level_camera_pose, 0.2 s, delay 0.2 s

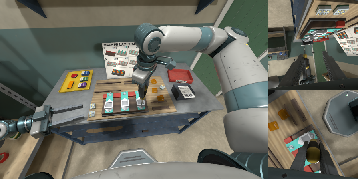R 47 361 289, 2 100 2, -52 3 -85, 29. L -271 417 214, 86 26 43, -45 0 90, 54. Base. Camera 573, 0 75 66, 100 0 0
R512590322502600502448503415029 L432604304586526543455500590054 B500500500

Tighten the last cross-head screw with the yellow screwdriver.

R511591323502600501400502498020
